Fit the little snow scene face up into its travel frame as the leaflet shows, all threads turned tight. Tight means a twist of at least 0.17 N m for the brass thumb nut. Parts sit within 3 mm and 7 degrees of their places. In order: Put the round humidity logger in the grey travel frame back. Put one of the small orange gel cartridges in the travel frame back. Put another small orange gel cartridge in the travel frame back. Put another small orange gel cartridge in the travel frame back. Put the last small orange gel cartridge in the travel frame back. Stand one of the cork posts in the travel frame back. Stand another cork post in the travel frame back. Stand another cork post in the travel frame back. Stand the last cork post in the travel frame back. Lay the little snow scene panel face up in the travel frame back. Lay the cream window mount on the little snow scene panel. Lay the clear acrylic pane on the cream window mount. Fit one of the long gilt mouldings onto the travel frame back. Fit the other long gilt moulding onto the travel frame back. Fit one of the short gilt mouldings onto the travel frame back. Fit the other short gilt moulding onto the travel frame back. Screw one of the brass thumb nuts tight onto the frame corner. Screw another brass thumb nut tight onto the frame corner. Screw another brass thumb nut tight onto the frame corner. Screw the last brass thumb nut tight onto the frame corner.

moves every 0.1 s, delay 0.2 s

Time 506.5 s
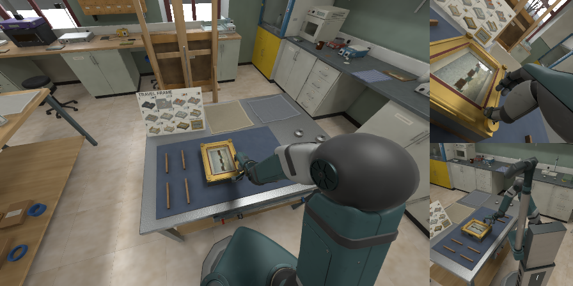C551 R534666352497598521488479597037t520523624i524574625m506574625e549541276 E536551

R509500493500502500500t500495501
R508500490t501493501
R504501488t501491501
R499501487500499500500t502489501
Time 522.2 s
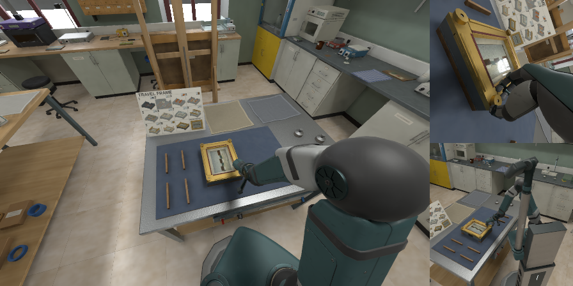C551 R536669343525596516449500586023t515529624i523572625m506561625e547539273 E536551

R502500502495514509500
R502500502494519513500
R503499502495521514500
R503499502496522515500
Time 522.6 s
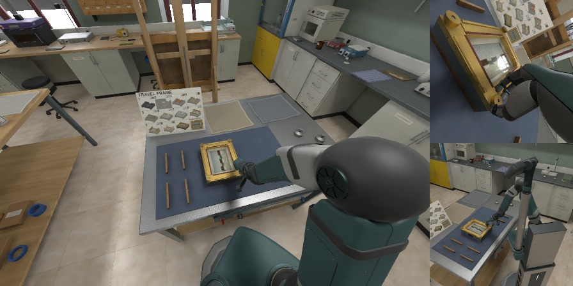C551 R536669342515599506465500594021t512529624i523570625m506560625e548539273 E536551

R503500502497522515500
R503500501498521514500t507524491i500497499m500487494
R502500501499518512500
R501500501500511508500
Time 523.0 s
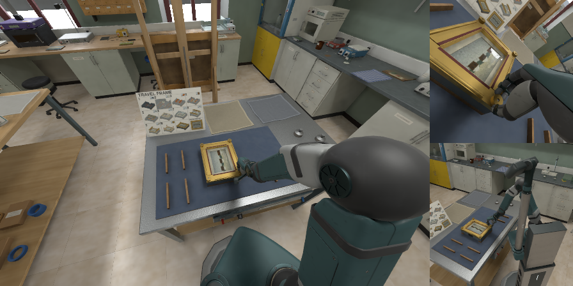C551 R536669343497600500492500600017t512530624i523563623m506561625e549539273 E536551

hold
hold
Rt505518494i499497499m500490496
Rt502506499i500499500m500497499
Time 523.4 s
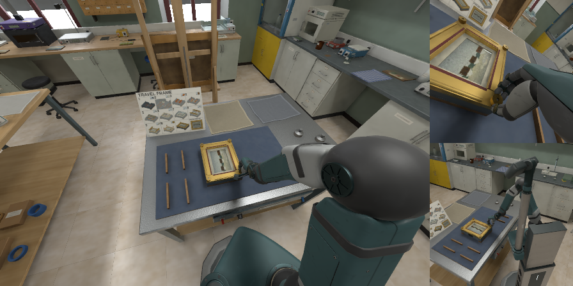C551 R537669342488599501505500600018t512530624i523564624m507562625e549539273 E536551

Rt500499500i500501500m500501500
Rt500497500i500503500m500503500
Rt500496500i500505500m500505500
Rt502493500i500507501m500509500
Rt503494500i500504501
Rt502497500m500504500
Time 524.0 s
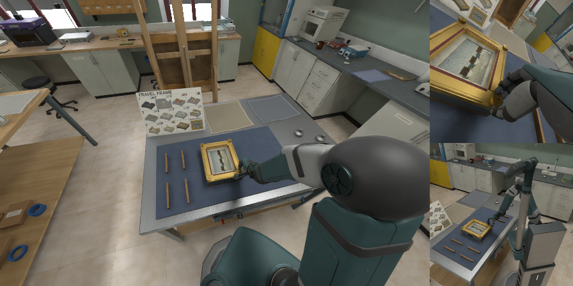C551 R537669343488599501505500600031t513523624i523570624m506569625e550539273 E536551

Rt501500500i501500501
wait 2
R499500500502491494500
R498500499504481487500i500501500
R497500499504477484500
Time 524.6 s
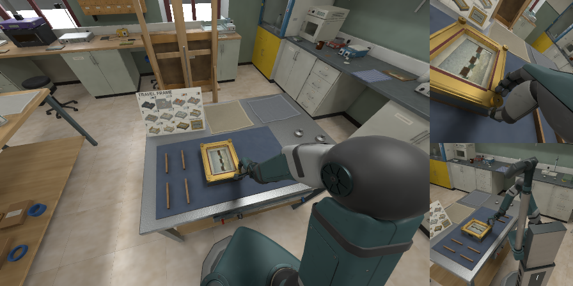C551 R537669343491600501500499600034t514522624i524571625m506571625e549539273 E536551

R497500499505477484500
R497500499505478484500
R497501498505478484500
R497501498505478484500
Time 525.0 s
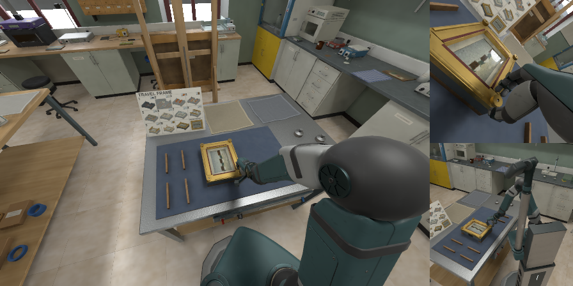C551 R536669343514599509466496594034t514522624i524572625m506571625e548539273 E536551

R497501497505480485500
R498501498503487490500i500499500
Rt501504500i501500500m500496500
hold
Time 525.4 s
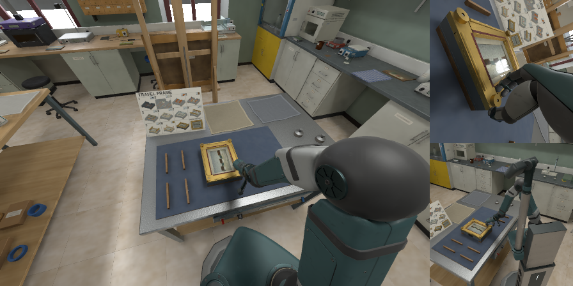C551 R536669343529593522442499581035t514522624i523572625m506571625e547539273 E536551

Rt500504500i501500500m500496500
Rt500503500m500496500
R499501499t500503500m500496500
Rt500498500m500496500
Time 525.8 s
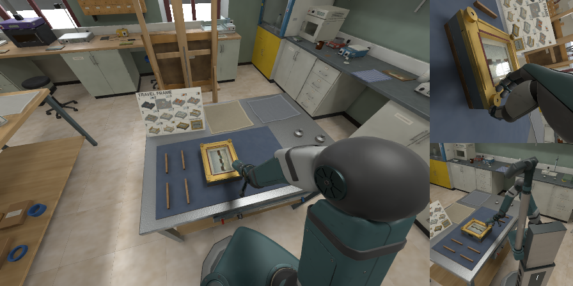C551 R536669343530593522441499581028t515526624i523573625m506566625e547539273 E536551

Rm500496500
Rm500496500
Rm500496500
Rm500496500
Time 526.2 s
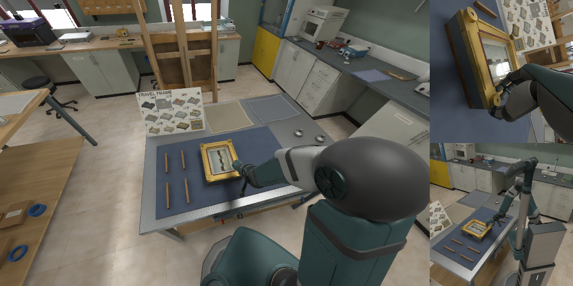C551 R536669343530593522441500581027t515524624i523572625m506561625e547539273 E536551

Rt501503500i500498500m500499500
Rt501512498i500495499m500496498
Rt502521494i499490498m499492495
Rt503526491i499487497m499489494
R499501499499502501500i499486497
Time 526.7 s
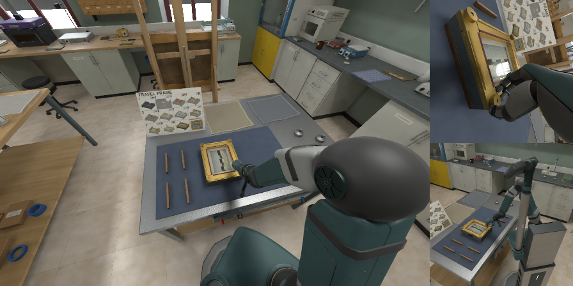C551 R536669343530593522441499581023t515528624i523572625m506559624e547539273 E536551

R500501500496508505500t503525491i499485496m500489495
R501500501493514510500
R502500501492519513500t505525491
R503500501492522515500
R503500501494523516500
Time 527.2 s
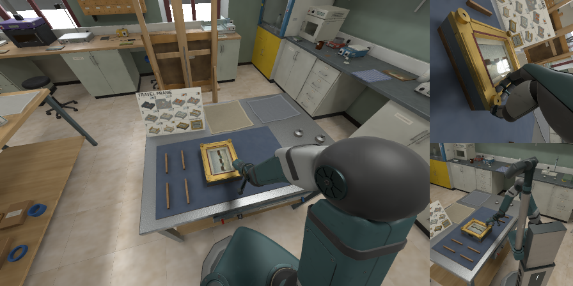C551 R536669343521597511456499590022t512528624i523570625m507559624e547539273 E536551

R502500501495523516500
R501500501497521514500t508524492i500496499m499487494
R502500500498518512500
R501500500499512508500
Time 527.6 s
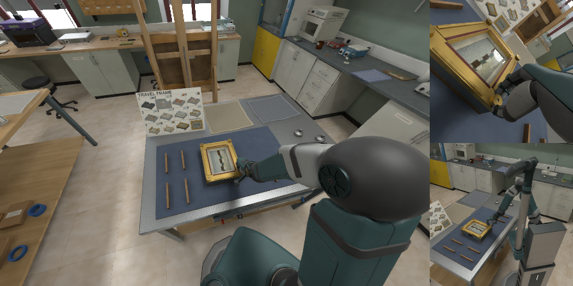C551 R536669343503600501483500599017t511529623i522562623m507560625e548539273 E536551

hold
Rt510524492
Rt508518494i499497499m499489496
Rt503506499i500499500m500496499
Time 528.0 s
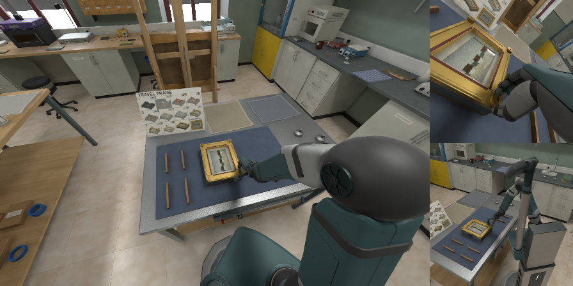C551 R536669343495600500496500600017t511530623i523562623m507560625e549539273 E536551

Rt500499500i500501500m500501500
Rt500497500i500503500m500503500
Rt500496500i500505500m500505500
R500500500t503494500i500508501m500510500
Rt504495501i501504502
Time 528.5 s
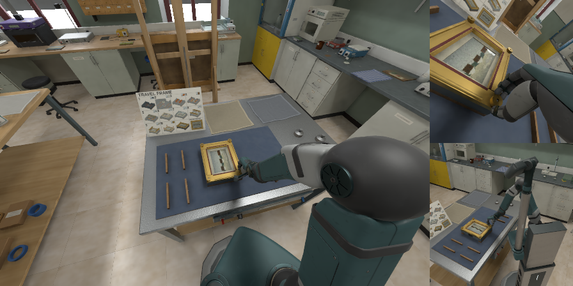C551 R537669343494600500496500600024t511526624i523566624m507564625e549539273 E536551

Ri501502501m499505500
Rt502500500
Ri500501500
hold
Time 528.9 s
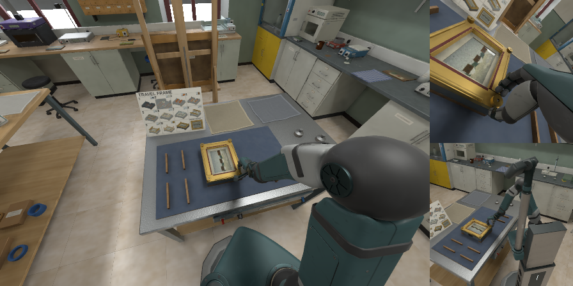C551 R537669343494600500496500600034t515523624i524571625m506572625e549539273 E536551

hold
R499500500501492495500
R498500499503484489500
R497500499503481487500
R497500499503481487500
R497500499504481487500
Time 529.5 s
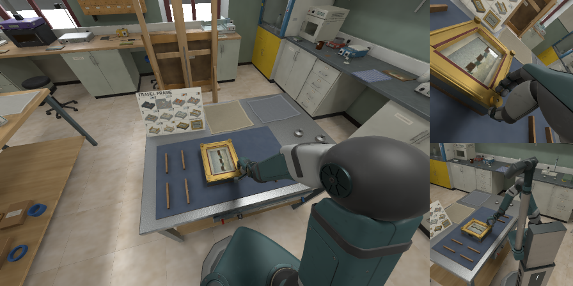C551 R536669343504600503481498598034t515523624i524571625m506572625e549539273 E536551

R498501498504482487500
R499500499502489492500
R499500499500496497500t500504500m500496500
hold
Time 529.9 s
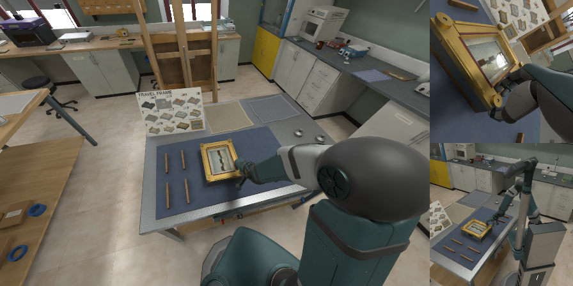C551 R536669343521597511456499590034t515523624i524572625m506572625e548539273 E536551

Rm500496500
Rt500503500i500501500m500496500
Rm500496500
Rt500500501m500496500
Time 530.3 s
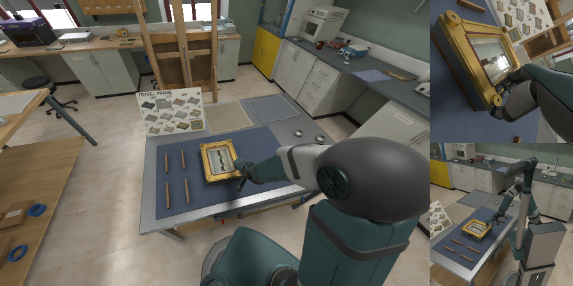C551 R536669342522597511455500589029t515526624i524572625m506567625e548539273 E536551

Rt500498500m500496500
Rm500496500
Rm500498500
Rt501509498i500497499m500497498
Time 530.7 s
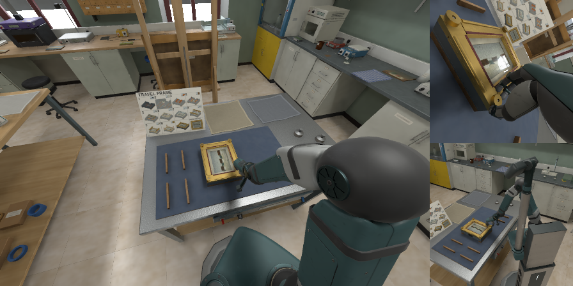C551 R536669342522597511455500589027t515525624i523572625m506562625e548539272 E536551

Rt502520495i499492498m500493496
Rt502524493i499489498m500490495
R500500500500501501500t502518495i499491498m500493497
R501500501498507505500t502518495i499490498m500492497
R502500502496514509500t502521493i499488497m499491496
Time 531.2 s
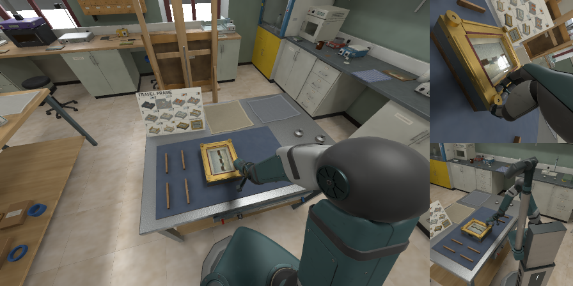C551 R536669342521597511455500589023t515529624i523572625m506562624e547539273 E536551

R502500502495518512500t502523492i499488497m499489495
R502500501496521514500t503524491
R503500502497522515500t505525491i500495499m500486494
R503500502498522515500
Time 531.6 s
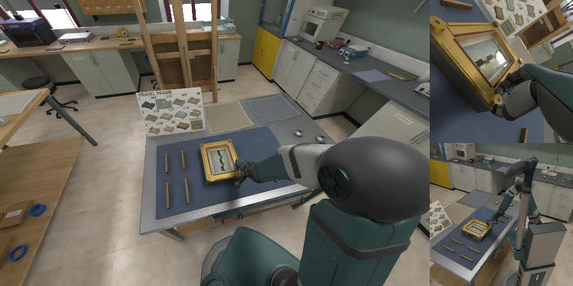C551 R536669342506600501478500598017t512531623i523563623m506562624e548539273 E536551

R502500501500520514500
R502500500500517512500t508525491
R502500500500510507500
R501501501500504503500t510525491i499496499
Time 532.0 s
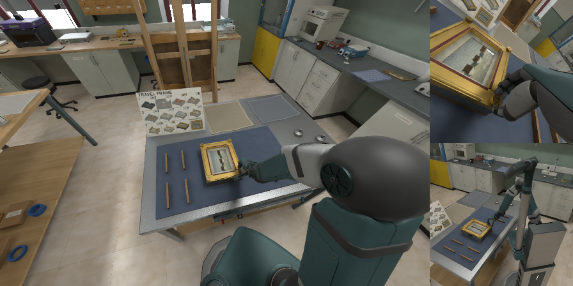C551 R536669342486599501507500600017t510531623i523563623m508562625e549539273 E536551

hold
Rt508519494i499497499m498489496
Rt503507499i500499500m499496499
Rt500499500i500501500m500501500
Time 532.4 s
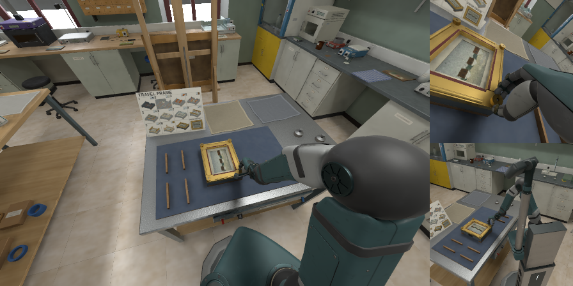C551 R537669343484599502511500599017t510530623i523563624m507562625e550539273 E536551

Rt500497500i500503500m501503500
Rt500496500i500505500m501505500
R500500500t503493500i500507501m500509500
Rt505494500i500504501
Rt504497500m499504500
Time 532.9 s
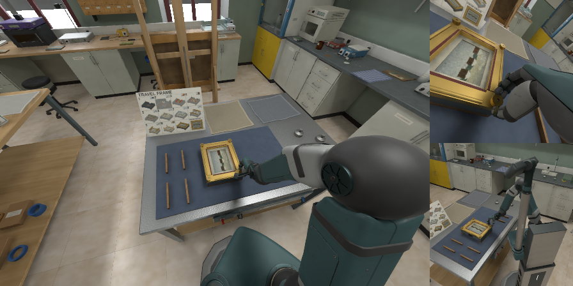C551 R537669343484599502511500599025t510526624i523567624m508566625e550539273 E536551

Ri500501501
Rt501500501
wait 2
R499500500501491494500
R498500500503482487500
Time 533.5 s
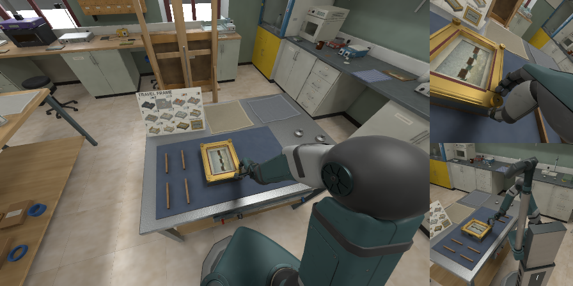C551 R537669343484599502511500599035t515522625i523571625m507572625e550539273 E536551

R497500499504478485500
R497500499503478485500
R497500499503479485500
R497500499504479485500
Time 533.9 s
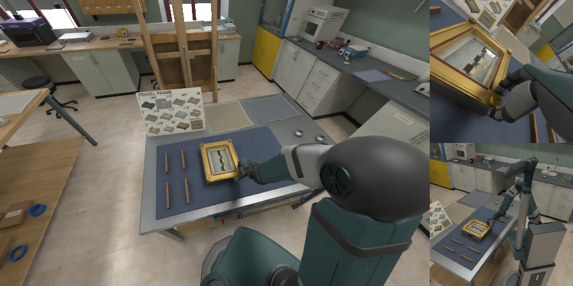C551 R537669342501600504485496599035t515522625i523571625m507572625e549539273 E536551

R497500498504479485500
R497500498503480486500
R498500499502487491500
Rt500506500m500496501
